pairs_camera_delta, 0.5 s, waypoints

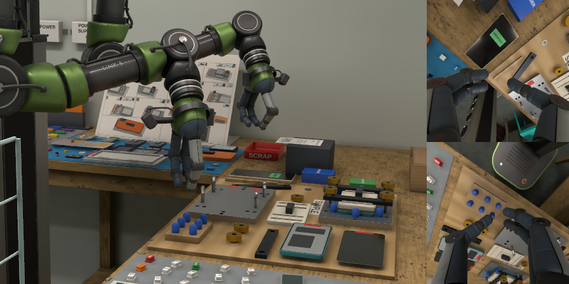R -47 71 1246, -2 98 20, -38 -19 91, 17, tips 0 -18 145, 12 17 146, -12 17 146. L 104 -33 1615, -3 98 19, 47 18 -86, 28, tips 0 23 129, 12 -22 130, -12 -22 130. Base. Camera 411, 3 -98 -20

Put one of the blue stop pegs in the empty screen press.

R: position x=-1 y=+57 z=+11 rotation rx=-0.5 ry=+0.0 rz=+0.1 grip=+1 thumb thumb_x=+0 thumb_y=-1 thumb_z=+0 index index_x=+0 index_y=+0 index_z=+0 middle middle_x=+0 middle_y=+0 middle_z=+0 | L: position x=+0 y=+0 z=+0 grip=+1 thumb thumb_x=+0 thumb_y=+0 thumb_z=+0 index index_x=+0 index_y=+0 index_z=+0 middle middle_x=+0 middle_y=+0 middle_z=+0 | base forward=+0 left=+0 turn_left=+0.0
